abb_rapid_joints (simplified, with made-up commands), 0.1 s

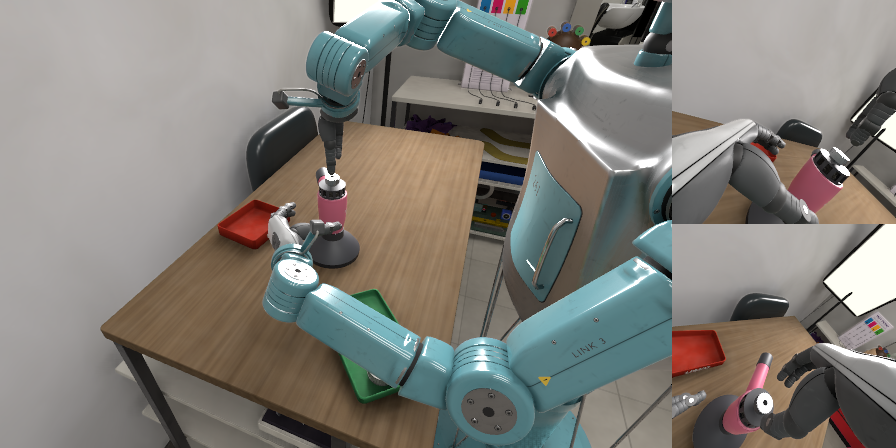R joints 122 4 -108 78 99 -113 152, 513 -91 231, 0 0 -100, 6 -100 0, 50, tips 15 14 124, 24 79 126, 7 79 125. L joints 44 10 -25 75 93 -61 14, 545 -27 135, -42 -88 -22, -90 43 0, 94, tips 15 8 124, 21 -101 125, 4 -101 125. Torso joints 258. Base. Camera 425 541 541, 10 -80 -59, -99 -13 0
T_ROB_R: MoveAbsJ [121.6,4.1,-107.7,77.8,98.9,-113.4,152.5], v10, fine, tool0;
T_ROB_R: g_MoveTo 49.6;
T_ROB_R: Set_thumb [15.1,14.4,124.3];
T_ROB_R: Set_index [23.6,78.9,125.6];
T_ROB_R: Set_middle [6.6,79.2,125.4];
T_ROB_L: MoveAbsJ [44.3,10.4,-24.9,74.8,93.1,-60.8,13.5], v10, fine, tool0;
T_ROB_L: g_MoveTo 93.7;
T_ROB_L: Set_thumb [15.3,7.7,124.2];
T_ROB_L: Set_index [21.1,-101.2,125.3];
T_ROB_L: Set_middle [4.2,-100.8,125.3];
Set_torso [258.4];
Set_base [0.0,0.0,0.0];

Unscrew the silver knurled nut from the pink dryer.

T_ROB_R: MoveAbsJ [122.5,2.4,-111.1,75.1,103.1,-112.1,155.5], v150, fine, tool0;
T_ROB_R: g_MoveTo 50.0;
T_ROB_R: Set_thumb [15.3,13.6,124.4];
T_ROB_R: Set_index [23.5,79.1,125.6];
T_ROB_R: Set_middle [6.5,79.4,125.4];
T_ROB_L: MoveAbsJ [44.3,10.4,-24.9,75.0,93.0,-60.8,13.8], v20, fine, tool0;
T_ROB_L: g_MoveTo 93.9;
T_ROB_L: Set_thumb [15.4,8.0,124.2];
T_ROB_L: Set_index [21.0,-101.3,125.3];
T_ROB_L: Set_middle [4.2,-101.0,125.3];
Set_base [-0.1,0.0,0.0];
